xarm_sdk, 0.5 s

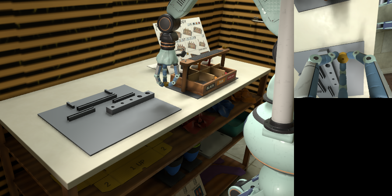R 412 105 99, -1 1 -100, -77 64 2, 23, tips 0 -21 146, 17 10 145, -17 9 145. Base. Camera -284 920 527, 64 -64 -43, -70 -71 2
arm.set_servo_cartesian([411.7, 105.2, 98.6, 179.1, 0.3, -129.7])
arm.set_gripper_position(140)
arm.move_thumb(0.0, -20.6, 145.9)
arm.move_index(16.9, 9.9, 145.1)
arm.move_middle(-16.6, 9.2, 145.4)
base.move(0.0, 0.0, 0.0)

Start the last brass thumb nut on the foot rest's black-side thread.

arm.set_servo_cartesian([432.5, 42.0, 167.9, 179.5, 0.1, -121.5])
arm.set_gripper_position(50)
arm.move_thumb(0.0, -11.7, 142.4)
arm.move_index(4.9, 1.9, 140.1)
arm.move_middle(-3.6, 4.2, 139.4)
base.move(0.0, 0.2, 0.0)
